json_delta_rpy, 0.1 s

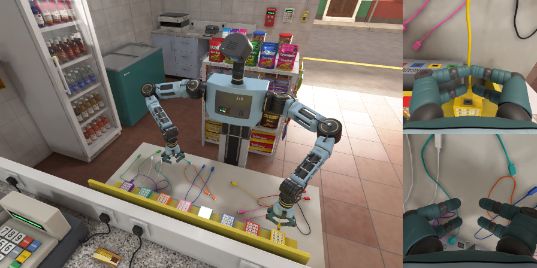R 313 -285 95, 0 0 -100, -59 81 0, 25, tips 19 -21 109, 19 21 109, -19 21 109, -19 -21 109. L 502 342 98, 8 0 -100, -3 100 0, 0, tips 19 5 106, 19 -4 106, -19 -11 106, -19 11 106. Base. Camera 1124 198 1013, -75 -28 -61, -35 94 0

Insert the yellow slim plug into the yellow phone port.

{"left": {"position": {"x": 1.3, "y": -1.0, "z": 1.3}}}
